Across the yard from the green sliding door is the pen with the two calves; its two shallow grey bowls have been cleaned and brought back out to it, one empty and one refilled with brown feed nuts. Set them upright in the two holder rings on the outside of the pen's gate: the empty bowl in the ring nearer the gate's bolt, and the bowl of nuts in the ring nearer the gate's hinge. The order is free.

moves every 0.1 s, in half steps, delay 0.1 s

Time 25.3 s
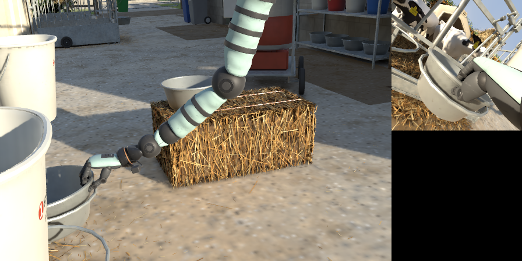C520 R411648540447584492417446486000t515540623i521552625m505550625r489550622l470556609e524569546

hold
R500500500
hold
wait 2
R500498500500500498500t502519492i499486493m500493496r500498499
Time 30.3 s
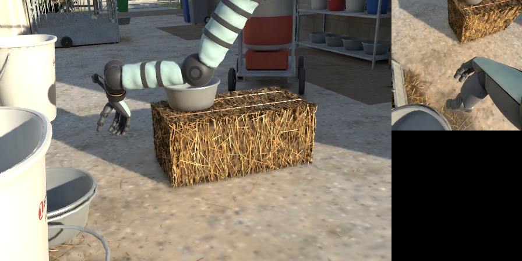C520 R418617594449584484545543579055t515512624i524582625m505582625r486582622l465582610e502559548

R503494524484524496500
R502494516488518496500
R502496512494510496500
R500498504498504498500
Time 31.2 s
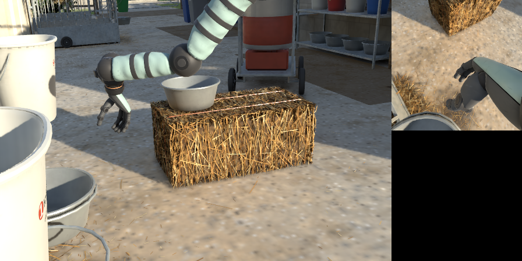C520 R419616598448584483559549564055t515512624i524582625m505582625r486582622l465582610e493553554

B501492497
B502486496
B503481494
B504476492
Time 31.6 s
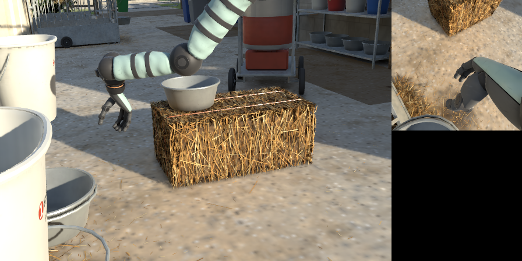C520 R420616604448584483559549563055t515512624i524582625m505582625r486582622l465582610e494553560

B505470491
B506465489
B506460488
B506456486
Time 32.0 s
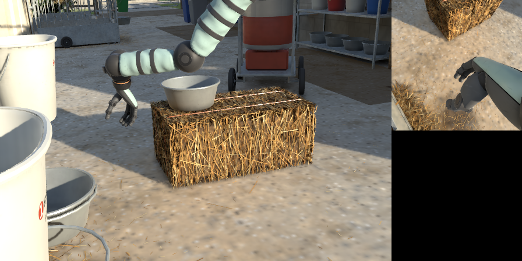C520 R423616619448584485561549562055t515512624i524582625m505582625r486582622l465582610e496553571

B507452485
B508448483
B509444482
B509441481
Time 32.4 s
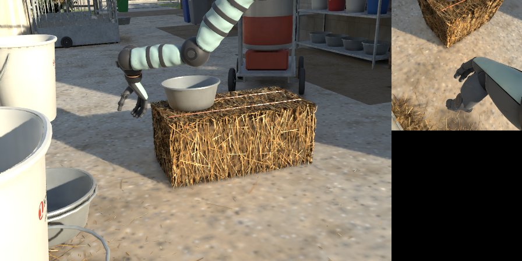C520 R431616646447584487564549559055t515512624i524582625m505582625r486582622l465582610e501553595

B509438481
B509435480
B510433479
B510431478
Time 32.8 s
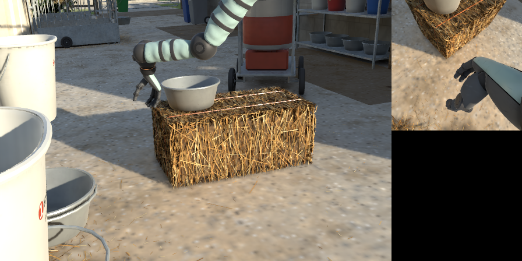C520 R442616680446584490567549555055t515512624i524582625m505582625r486582622l465582610e509553625

B511429478
B511429477
B510428477
B510428477
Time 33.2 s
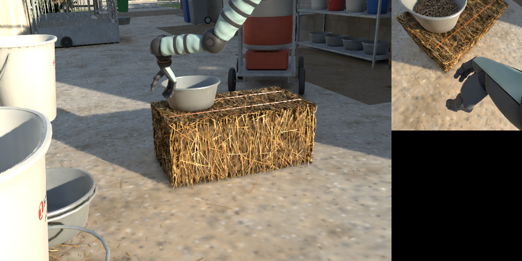C520 R457616718446584494571549550055t515512624i524582625m505582625r486582622l465582610e520553659

B510428478
B510429478
B510431478
B510432478
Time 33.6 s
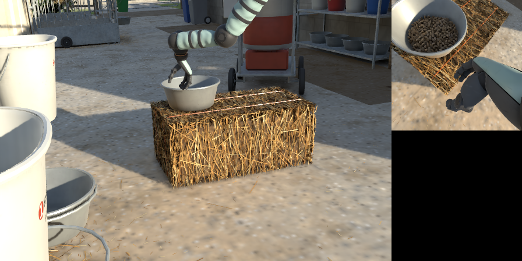C520 R475616756446584498574549545055t515512624i524582625m505582625r486582622l465582610e534553692

B510434479
R500500500 B510437480
B509440481
B509442482
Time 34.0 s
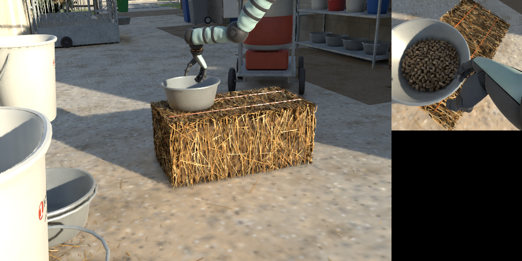C520 R494616790446584501577549540055t515512624i524582625m505582625r486582622l465582610e549553722

B508446483
B508450484
B507454486
B506459487
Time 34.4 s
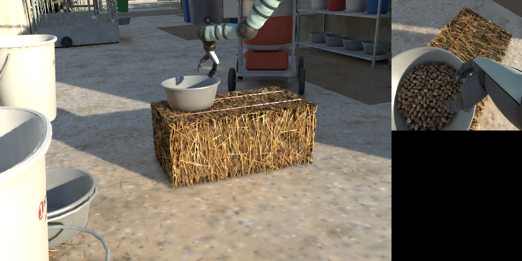C520 R514616820446584505579549536055t515512624i524582625m505582625r486582622l465582610e565553751

B506463488
B505468490
B504474492
B503479493
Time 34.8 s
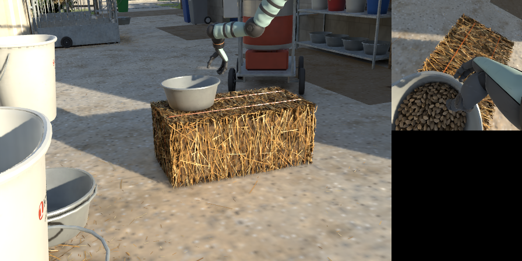C520 R526616836446584506580549533055t515512624i524582625m505582625r486582622l465582610e574553765

B503484495
B502489497
hold
hold
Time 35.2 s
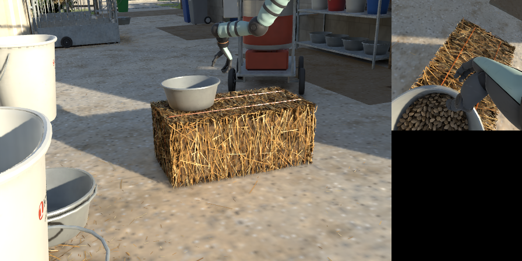C520 R531616843446584507581549532055t515512624i524582625m505582625r486582622l465582610e577553770

hold
hold
hold
hold
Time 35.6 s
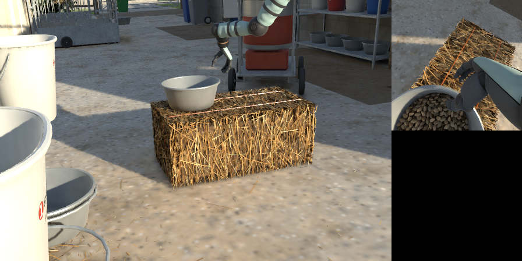C520 R530616842446584507581549532055t515512624i524582625m505582625r486582622l465582610e577553770

hold
R499512492500502500500t500501500r500499500l500499500
R496528486500504500500t500508500i500496500m500498500r500495500l501495500
R495546478500506500500t500502500i500499500m500499500r500499500l500500499
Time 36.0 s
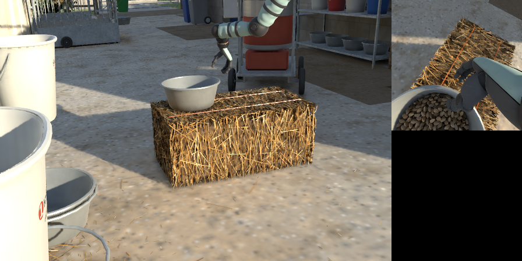C520 R530618842446584508581549531055t515512624i524582625m505582625r486581622l465582610e578553769

R490556478500506500500t500504500i500496500m500496500r500497500l500498500
R488562483t500503500i500495500m500495500r500496500l501496500
R487560491t500505500i499494500m500494500r501494500l501493500
R487560495t500508500i499492500m500492500r501492500l502492500
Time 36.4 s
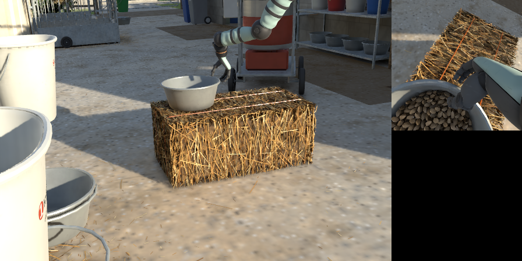C520 R528630838447584509582549528044t515518624i523577625m505577625r487576622l466577609e581556766

R485558496t500509500i499491500r500495500l501495500
R484554498t500503500i500496500m500495500r500495500l501495500
R486550498t500503500i500496500m500495500r500495500l501495500
R488540497t500502500i500496500m500495500r500495500l501495500
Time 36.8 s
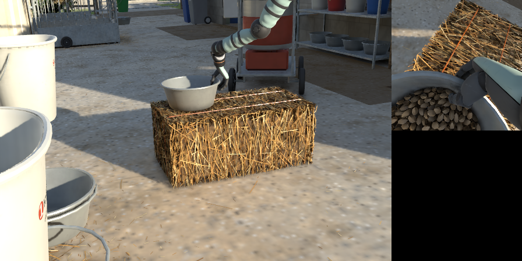C520 R524643837447584509582549528029t515525624i522569625m505570625r487569622l467570609e580555767

R489532496t500503500m500495500r500495500l501495500
R492528497t500503500i500496500m500495500
R495522498t500501500m500497500r500498500
R501516497t500507498i500497499m500499499r500496500l501496500
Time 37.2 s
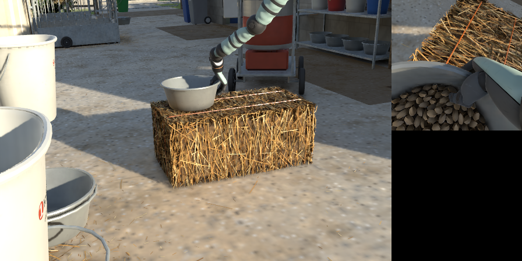C520 R521650836446584510582549529021t515527624i522563625m505563625r488563622l468564609e574549772

Rt500509498i500497499m500499499r500495500l501496500
Rt500509498i500497499m500499499
R506506499t501507499i500497500m500498500
Rt501507499r500498499l500499500
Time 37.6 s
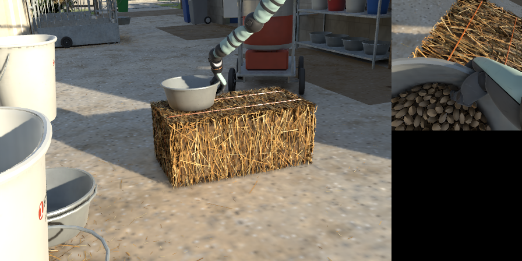C520 R521650836447584509582549529013t515533623i522560624m505562624r488560622l469560609e573548773

Rt501507498i500497499m500498500l500499500
Rt501509498i500495499m500497500l500498500
Rt501510497m500497499
Rt501510497i500494498m500496499
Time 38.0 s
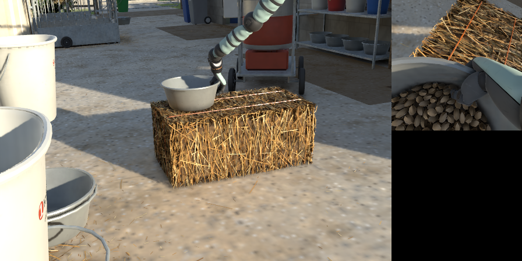C520 R521650836448585510583548529008t515537622i522560625m505561625r488560622l470558609e572547773

Rt501511497i499493498l500498500
Rt502511496i499492497m500495498
Rt502512496r500497499
Rt502513496i499491497m500494498
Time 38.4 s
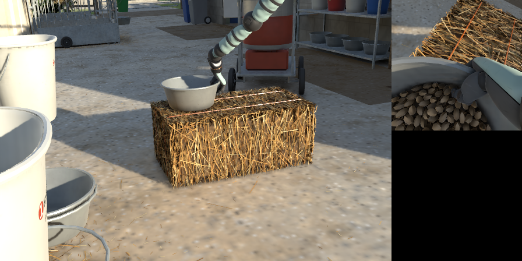C520 R521650836448585510583547529006t515539622i522559625m505560625r488560622l470556609e572547773

Rt502513495i499490497
Rt502514495m500494498
Rt503516494i499488496m500493497l500499500
Rt503517493r500496499
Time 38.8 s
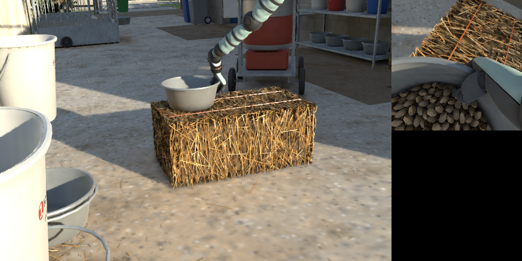C520 R521650836448585510583547529005t514540622i522559625m505560625r488560622l470556609e571547773

Rt503518493i499487495m500492497l500499500
Rt504519492i499486495l500499500
Rt504519492m500491497r500496498
Rt504517492i499485494
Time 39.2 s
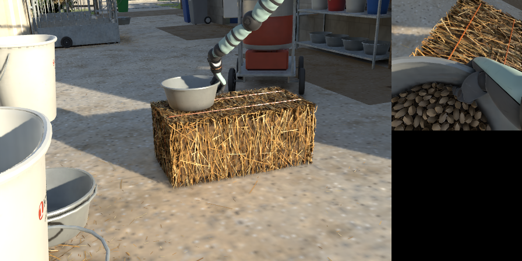C520 R521650836449585510584547529000t515544620i521558625m505559625r488560622l470555609e571546773

Rt503518492m500490496r500496498l500499500
Rt504519491i499484494
Rt504520490m500490496
Rt504521489i499483493m500489496l500499500
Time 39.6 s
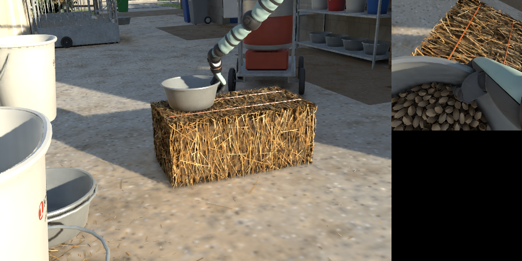C520 R521650836449586510584546529000t515544621i521558625m505559625r488559621l470554609e570546773

Rt504522489i499482493
Rt504523488i498481492m500488495
Rt505525487l500499500
Rt505526486i498480491m500487494
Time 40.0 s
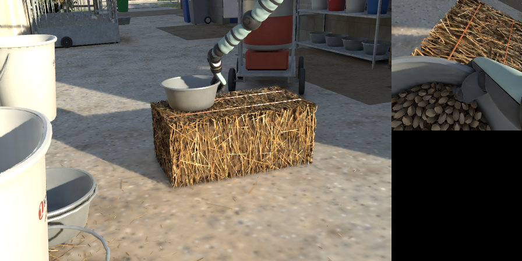C520 R521650836450586510584546529000t514544621i521558625m505559626r488559621l471553609e570546773

hold
Rt505527484i498479490r500496499
Rt505528484i498478490m500486494
R507502501t506529483
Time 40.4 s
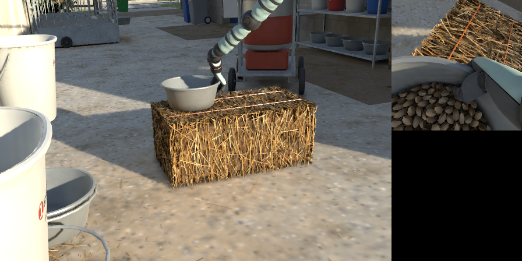C520 R521650836450586510584546529000t514544621i521557625m505559626r488559621l471553609e570546774

R507494501
R506486504t506531481i498476489m500485493r500495498l500499500
R501478508t506532480i498475488
R496468511
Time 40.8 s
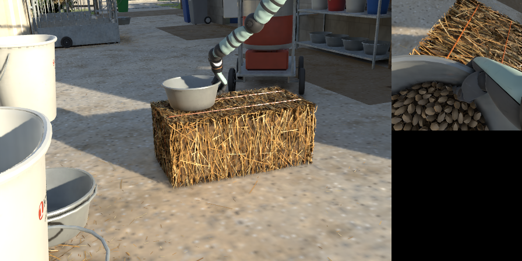C520 R523649835450586510584546529000t514546621i521559626m505560627r488559622l471553610e573550771

R493464510i498473487m500483492l500497499
R493460508
R495444509
R496440511
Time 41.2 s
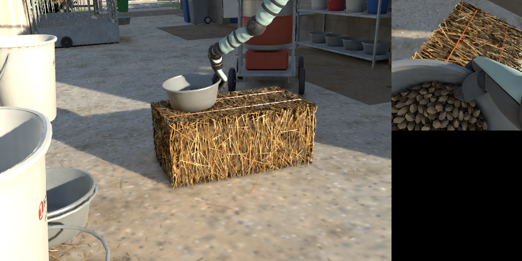C520 R523642835451587511585544530000t513546620i522560626m505562628r488562622l470554610e575552767

R496446511
R498450510
R493448508t508532481m500478490
R489448509
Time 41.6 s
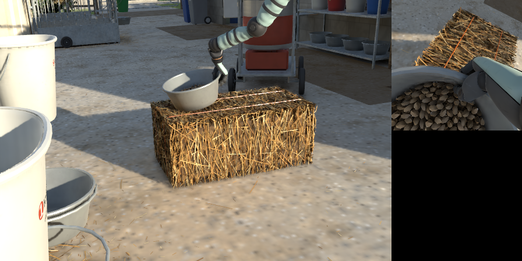C520 R524635835452587511585543529002t513547620i522562627m505565629r488565623l470556610e575553766

R489448509r501490496l501493498
R491448513493498519500
R490448516492496521500
R490450516492492521500t508531481m500474488r501489496l501491498
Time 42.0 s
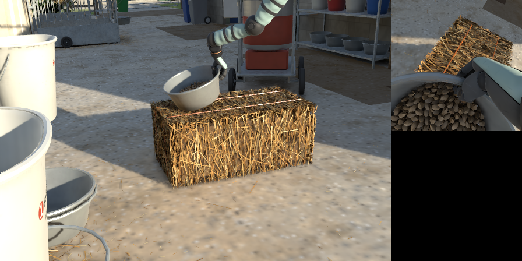C520 R523626836453587511585542532004t512546620i522561627m505568630r487568623l470559611e572551766

R495452518492488517500
R492448521491486519500
R490448522489486520500r501490496
R490448522488486521500
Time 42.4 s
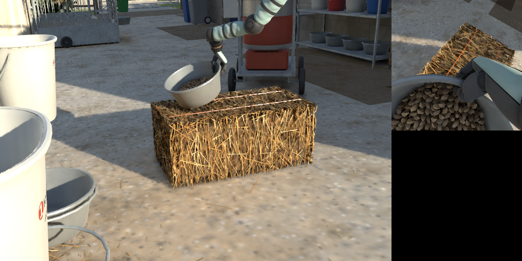C520 R523618839453588506582541541004t512546620i522561627m505568630r487569623l469559611e571549768

R493448523488486521500
R494448525489488520500r501491497l502490497
R493450523489488518500
R493450523487486519500
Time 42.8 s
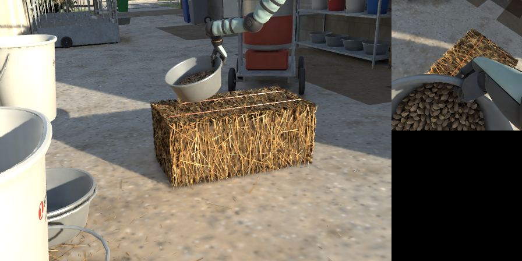C520 R523612842452588502577541549004t512546620i522561627m505568630r487569622l469559611e571548770

R493448523487486519500
R495450522486486517500r501492498l501491498
R494456520486488517500
R494462516486492517500
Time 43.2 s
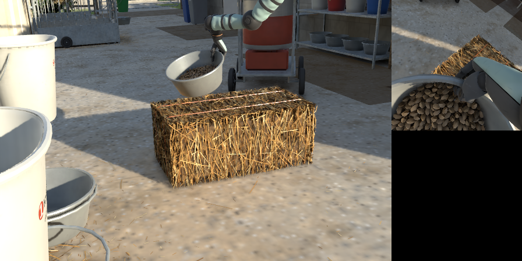C520 R522604846452588495570542558004t512546620i522561627m505569630r487569622l469560611e570545774

R495468513485494516500
R496474511
R497480508485500516500
hold
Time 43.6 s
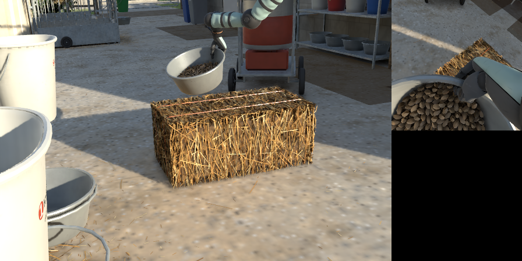C520 R522602847452588494568542560004t511546620i522561627m505569630r487569622l469560611e569544775

hold
hold
hold
R496484506
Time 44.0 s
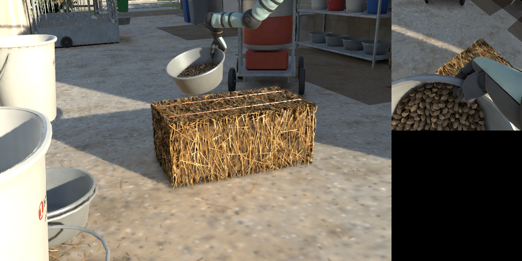C520 R522602847452587494568542560004t511546620i522561627m505569630r487569622l469560611e570544775

R492482506
R490482507
R492482506
hold
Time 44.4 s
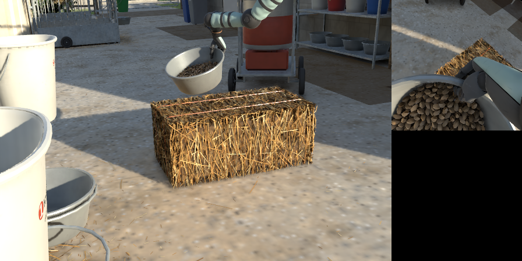C520 R521601847452587494568542560004t511546620i522561627m505569630r487569622l469560611e569544775

hold
hold
hold
B500502500
R496484506 B499505501
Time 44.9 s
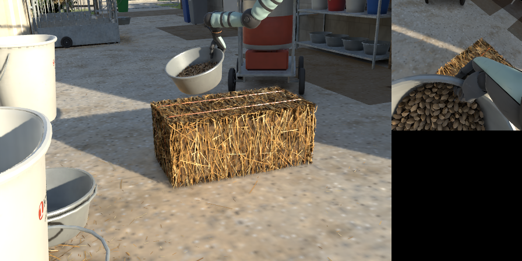C520 R521601847452587494568542560004t511546620i522561627m505569630r487569622l469560611e569543775

B497510503
B495514504
B495518505
R496486502 B494522507
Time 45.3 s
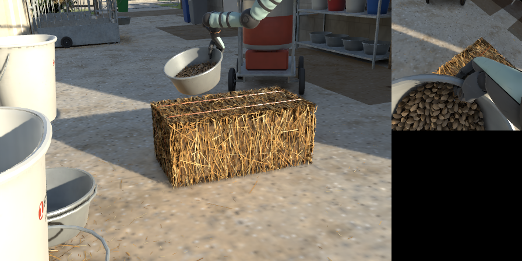C520 R518601843452587494568542560004t512546620i522562627m505569630r487569622l469560611e567543771

R495486504480500520500 B492527508
R494486502475500522500 B491531508
B490534509
R497482503483500516500 B489537511
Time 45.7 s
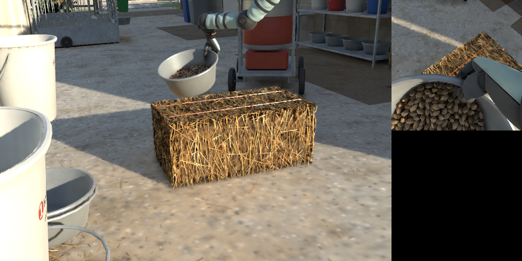C520 R509602828450586489565546560004t512546620i522562627m505569630r487569622l469559611e559544756

R498482505482500518500 B488541512
R496484501480500519500 B487545513
R496482501 B485548514
R496482501480500516500 B484551514
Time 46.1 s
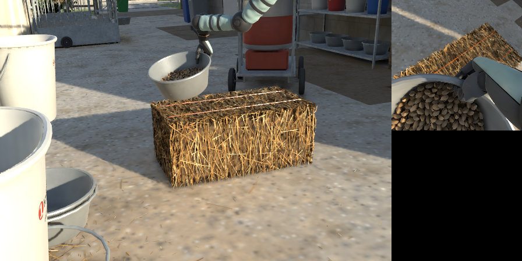C520 R498602809449585486562547562004t512546620i522562627m505569630r487569622l469559611e553544741

B484554515
R497482503481502517500 B483557516
B482559517
B482561517
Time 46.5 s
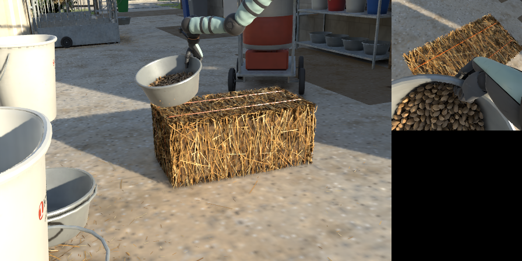C520 R484602781449584483559549564004t511546620i522562627m505569630r487569622l469560611e542544716

R499480503 B481563518
B480565519
B480567519
R498482501479500516500 B480568519
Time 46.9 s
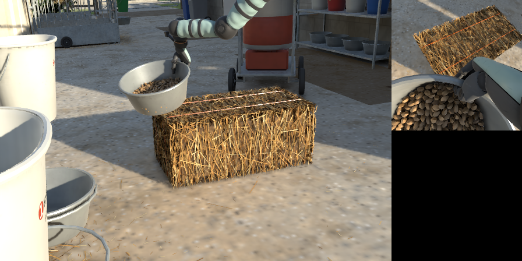C520 R469602747450584480556549567004t512546620i522562627m505569630r487569622l469560611e531544685

B479569519
B478570520
B478571520
B479571520
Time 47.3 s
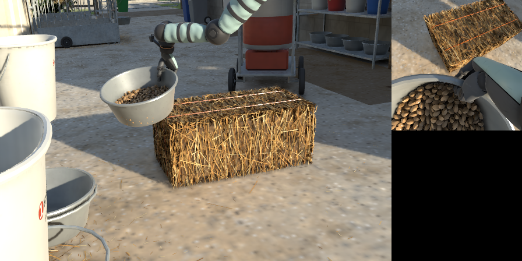C520 R454602709450584477551550570004t512546620i522562627m505569630r487569622l469560611e520545651

B479571520
B478570520
B478570520
B479570520
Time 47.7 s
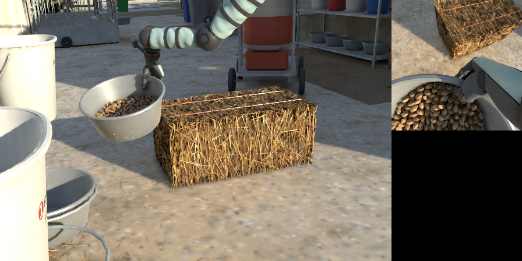C520 R440602663452584473546550573004t512546620i522562627m505569630r487569622l469560611e509545606

B480568520
B480567519
B480566518
B480564518
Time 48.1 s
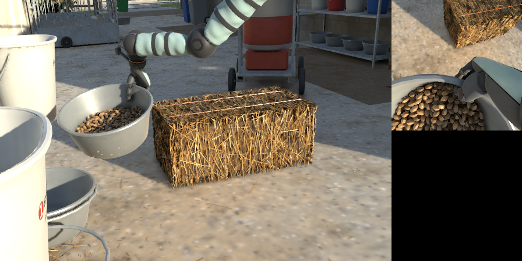C520 R432602628454584470542550576004t512546620i522562627m505569630r487569622l469560611e505545580

B481562518
B482560517
B483558516
B484555516
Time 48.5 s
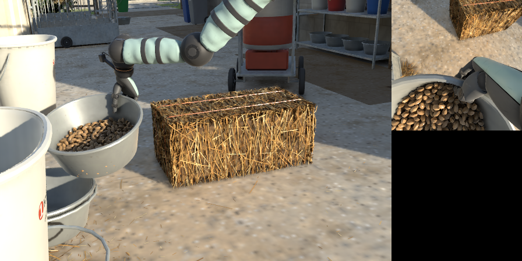C520 R426602592455584468538550578004t512546620i522562627m505569630r487569622l469560611e501545548

B484552515
B485549514
B486545513
B488542512
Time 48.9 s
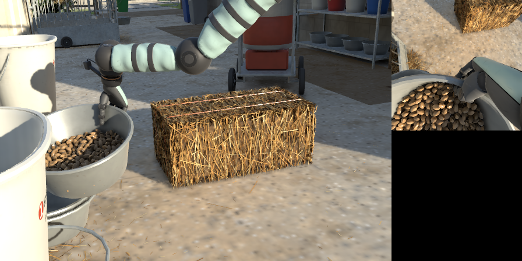C520 R422602561457583466534550580004t512546620i522562627m505569630r487569622l469560611e499545520

R496478506480500509500 B489539511
B490535510
R498480504 B491531509
R500482504478500507500 B492528507
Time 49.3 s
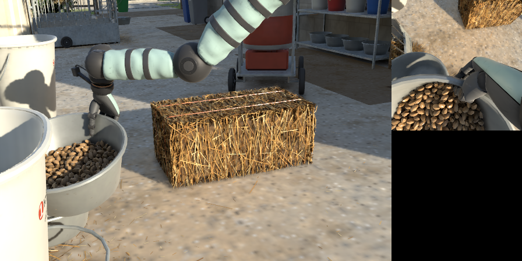C520 R419602538458583465531550581004t512546620i522562627m505569630r487569622l469560611e498545500

B493524506
B494520506
B495515505
B497511503
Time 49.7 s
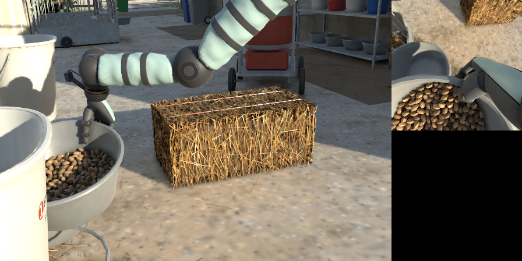C520 R419602523459583464529550582004t512546620i522562627m505569630r487569622l469560611e499545487

R497478506 B498507502
hold
hold
R498480504478500504500
